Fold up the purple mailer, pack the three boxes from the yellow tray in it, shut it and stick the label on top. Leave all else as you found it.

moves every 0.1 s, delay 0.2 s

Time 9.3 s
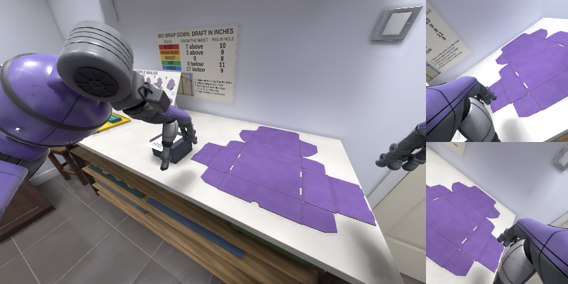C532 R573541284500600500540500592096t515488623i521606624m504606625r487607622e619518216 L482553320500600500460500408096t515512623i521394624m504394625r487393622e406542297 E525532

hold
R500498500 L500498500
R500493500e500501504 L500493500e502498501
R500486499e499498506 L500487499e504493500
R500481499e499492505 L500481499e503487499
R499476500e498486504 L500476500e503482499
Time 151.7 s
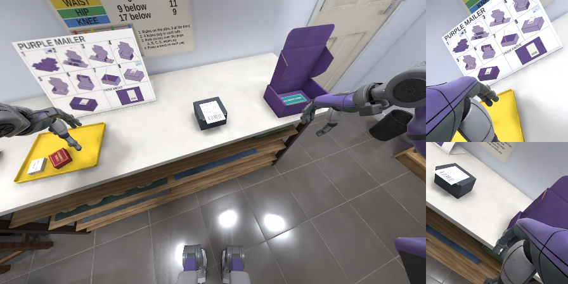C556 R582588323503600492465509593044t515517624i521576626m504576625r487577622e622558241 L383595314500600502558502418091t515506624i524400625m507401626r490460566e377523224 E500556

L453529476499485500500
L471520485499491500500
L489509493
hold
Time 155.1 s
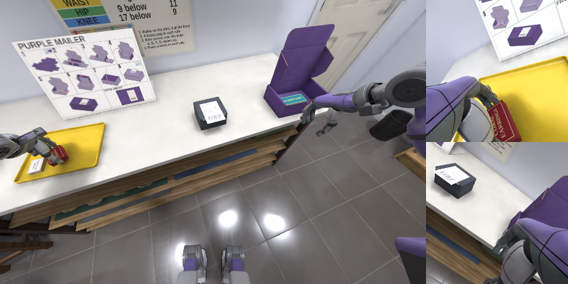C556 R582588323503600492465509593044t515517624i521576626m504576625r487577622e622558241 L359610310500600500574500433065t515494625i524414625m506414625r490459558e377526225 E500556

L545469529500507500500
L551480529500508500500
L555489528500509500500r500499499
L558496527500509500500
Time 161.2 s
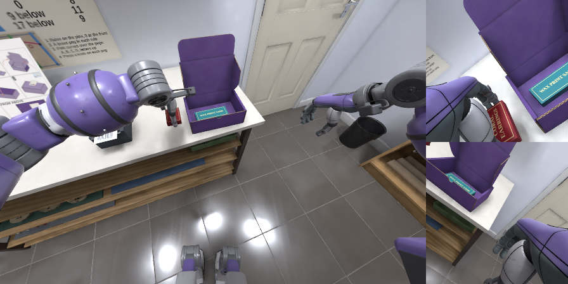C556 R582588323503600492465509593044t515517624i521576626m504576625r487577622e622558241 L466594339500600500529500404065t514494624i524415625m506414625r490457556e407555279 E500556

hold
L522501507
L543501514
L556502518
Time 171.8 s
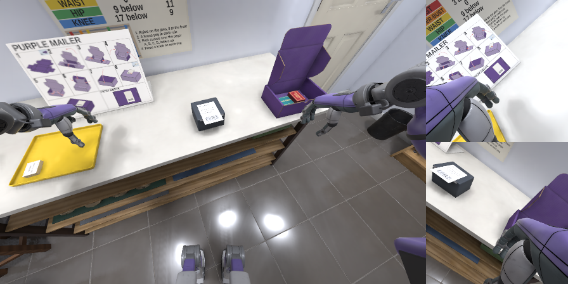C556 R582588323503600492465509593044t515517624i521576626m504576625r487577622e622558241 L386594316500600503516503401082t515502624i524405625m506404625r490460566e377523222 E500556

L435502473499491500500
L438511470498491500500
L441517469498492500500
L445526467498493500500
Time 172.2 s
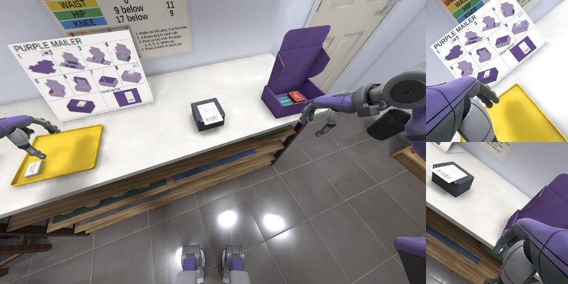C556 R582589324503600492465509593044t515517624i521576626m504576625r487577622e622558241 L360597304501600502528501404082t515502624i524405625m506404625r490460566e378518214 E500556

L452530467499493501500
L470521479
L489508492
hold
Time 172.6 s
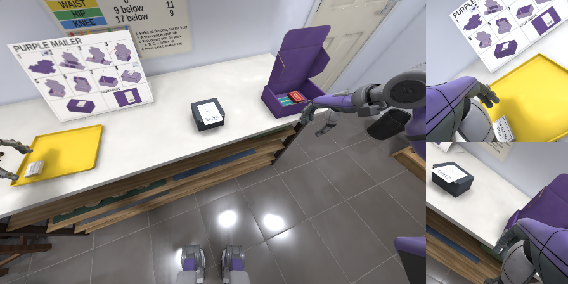C556 R582589324503600492465509593044t515517624i521576626m504576625r487577622e622558241 L344606293500600501535501407082t515502624i524405625m506404625r490460566e378519213 E500556

hold
hold
hold
L501500501499491500500t500494500i500506500m500505500
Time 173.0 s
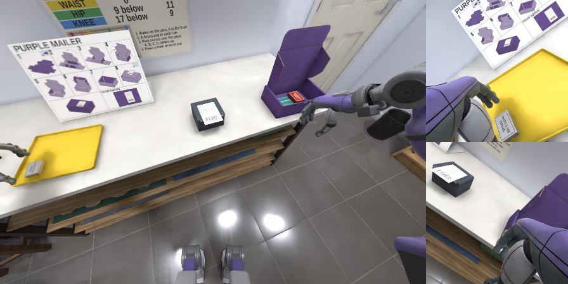C556 R582589324503600492465509593044t515517624i521576626m504576625r487577622e622558241 L344606293500600500535500406082t515502624i524405625m506404625r490460566e378519213 E500556

L502501503499483499500t500489500i500511500m500511500
L503501504500479499500t500495500i500502500m500503500e500500503
L503500505500476500500t500495500i500502500m500502500r500500499e500506499
L502499506500470501500t500499500i500502500m500502500r500500501
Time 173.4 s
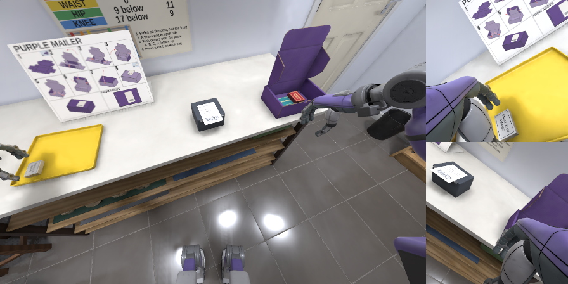C556 R582589324503600492465509593044t515517624i521576626m504576625r487577622e622558241 L345606293501600499552499415067t515494624i524412625m506412626r490460566e378517214 E500556

L502498507501465501500t500496500m500505500
L502499507501463501500i500505500m500505500r500500501
L502500507500463500500t500497500i500501500m500501500r500500499
L503500506500463500500t501492500i500504500m500503499r500500497
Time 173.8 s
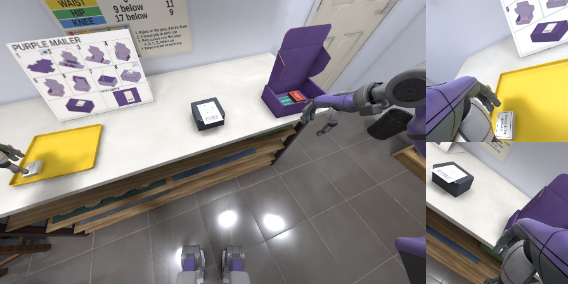C556 R582588323503600492465509593044t515517624i521576626m504576625r487577622e622558241 L346605296500600500588500453060t515491624i524415625m506415626r490460566e377521217 E500556

L503500506500463500500t500499500i500501500m500502500r500500499
L503501506500464500500t500501500m500501500r500500501
L503501506499463500500
L503500506499463500500
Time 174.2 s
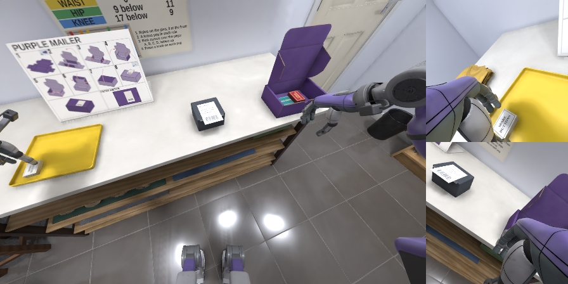C556 R582588323503600492465509593044t515517624i521576626m504576625r487577622e622558241 L347605299500600501600500498056t515488624i524417625m506417625r490460565e377529227 E500556

L503500505499472500500
L502500502500486500500
hold
hold
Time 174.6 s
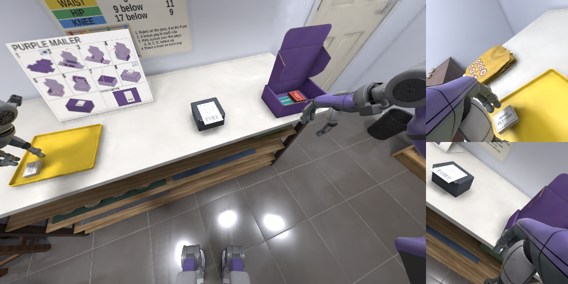C556 R582588323503600492465509593044t515517624i521576626m504576625r487577622e622558241 L348605300500600500593500536058t515489624i524417625m506417625r490460566e379535237 E500556

hold
L487508496499500500500t500499500i500501500m500501500
L476516492t500494500i500503500m500503500r500500499
L477523492500499500500t500498500i500502500m500502500r499500500
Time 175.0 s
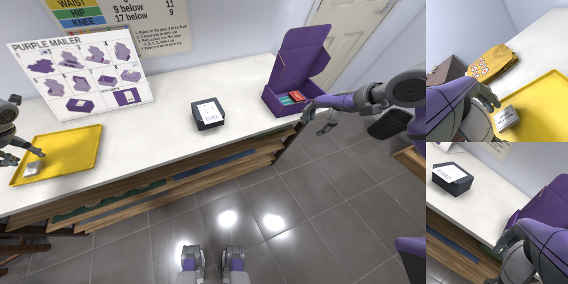C556 R582588323503600492465509593044t515517624i521576626m504576625r487577622e622558241 L346606300500600500593500537058t515489624i524417625m506417625r490460566e379535237 E500556

L487525495t500497500i500502500m500502500r500500499
L494522498t500501500r500500501
L498518499
L500510500
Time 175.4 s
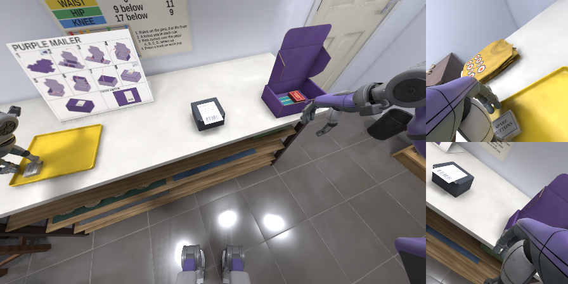C556 R582588323503600492465509593044t515517624i521576626m504576625r487577622e622558241 L339616297500600500593500537052t515486624i524419625m506419625r490460566e379538239 E500556

L500504499
L500500500
hold
hold
hold
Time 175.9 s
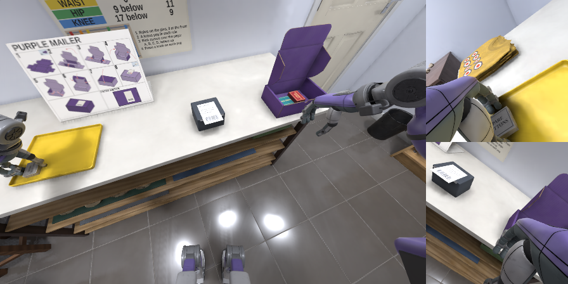C556 R582588323503600492465509593044t515517624i521576626m504576625r487577622e622558241 L339618297500600500593500537052t515487625i524420625m506420625r490460567e380540239 E500556

Lt500495500i500506500m500506500
Lt500489500i500511500m500511500
Lt500488500i500512500m500512500
Lt500489500i500511500m500511500
Lt500499499i500501499m500501499r500500499
Lt501493498i499502499m500501498r500500498
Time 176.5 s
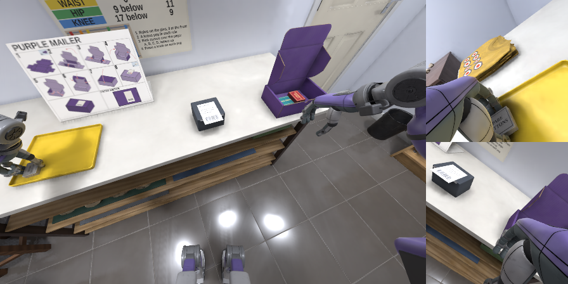C556 R582588323503600492465509593044t515517624i521576626m504576625r487577622e622558241 L339618297500600500593500537037t515480625i524429626m506429626r490460567e380540240 E500556

Lt501488497i499503499m500503498r500500497
Lt501487497i499505499r500500497
Lt501488498i499507499m500506499r500500497
Lm500507498r500500497
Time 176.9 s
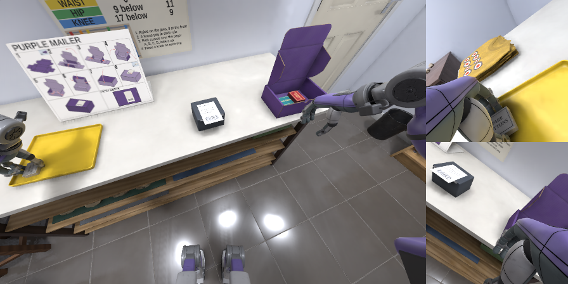C556 R582588323503600492465509593044t515517624i521576626m504576625r487577622e622558241 L339618297500600500593500537036t515479624i524428626m506428625r490460564e380540240 E500556

Lr500500497
Lr500500497
hold
L501490501500501500500r500499497
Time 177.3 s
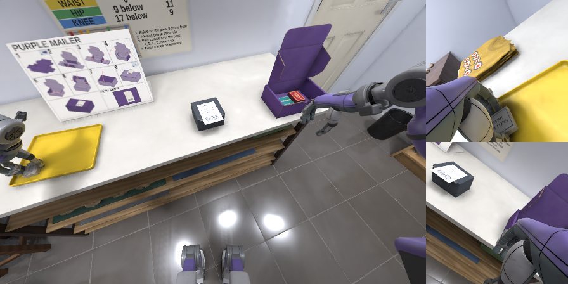C556 R582588323503600492465509593044t515517624i521576626m504576625r487577622e622558241 L339618297500600500593500537035t515479624i523429626m506429625r490460560e380540240 E500556

L502473502
L510459509500504500500
L522456520500510500500r500499499
L533461529500515500500
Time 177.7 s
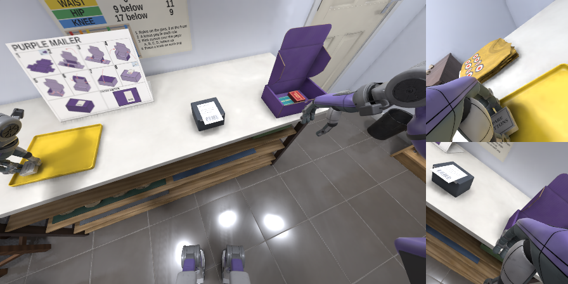C556 R582588323503600492465509593044t515517624i521576626m504576625r487577622e622558241 L340611298500600500593500536035t515479624i523429626m506429625r490459557e379536237 E500556

L541466535500517500500e502496511
L548475537500519500500r500499499e503498514
L552486537500521500500
L555496535499522500500
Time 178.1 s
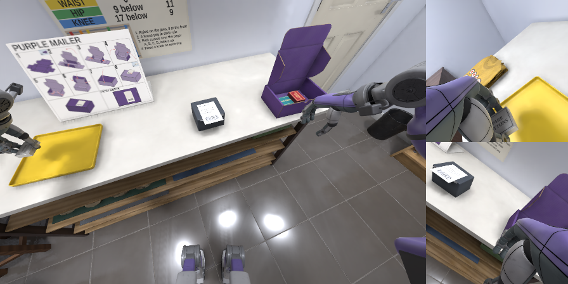C556 R582588323503600492465509593044t515517624i521576626m504576625r487577622e622558241 L357595313500600501599500512035t515479624i523429626m506429625r490458556e379534241 E500556

L557498534500523499500
L559499532500523499500
L561500528500523500500
L563501524500523500500
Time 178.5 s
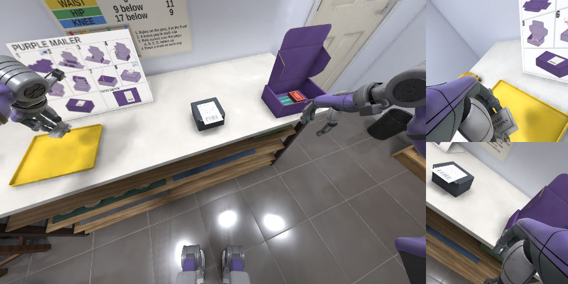C556 R582588323503600492465509593044t515517624i521576626m504576625r487577622e622558241 L377593325500600500599500483035t515479624i523429626m506429625r490457556e382538250 E500556

L564501521500524499500e512507523
L564500518500524499500e513506523
L566500515501524500500e515506524
L568500511500524500500
